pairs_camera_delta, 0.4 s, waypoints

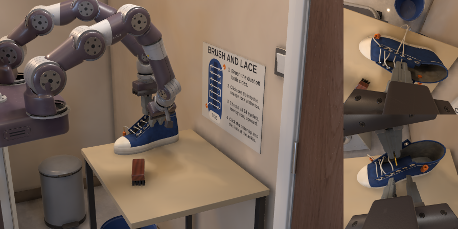R -60 26 1839, -23 51 83, 89 -25 39, 26. L -97 -13 1891, 0 94 35, 85 -18 49, 2. Base. Camera 782, -1 -94 -35

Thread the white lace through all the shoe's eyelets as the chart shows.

R: position x=+0 y=+0 z=+0 rotation rx=-0.1 ry=+0.1 rz=-0.1 | L: position x=+0 y=+7 z=+3 rotation rx=+0.6 ry=+0.0 rz=+0.0 grip=-2 | base forward=+0 left=+0 turn_left=+0.0
